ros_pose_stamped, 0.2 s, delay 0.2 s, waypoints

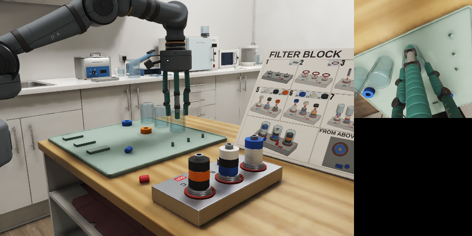R 660 27 72, 0 0 -100, 34 -94 0, 50. Base. Camera 40 -687 267, 64 74 -22, 75 -66 -2
pose: {position: {x: 0.6596, y: 0.0272, z: 0.0719}, orientation: {x: 0.985, y: 0.174, z: 0.002, w: 0.001}}
gripper: {position: 0.0500}
base: {forward: 0.0000, left: 0.0000, turn_left: 0.000}

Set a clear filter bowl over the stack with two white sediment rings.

pose: {position: {x: 0.6572, y: 0.0181, z: 0.0969}, orientation: {x: 0.985, y: 0.174, z: 0.002, w: 0.002}}
gripper: {position: 0.0434}
base: {forward: 0.0000, left: 0.0009, turn_left: 0.000}
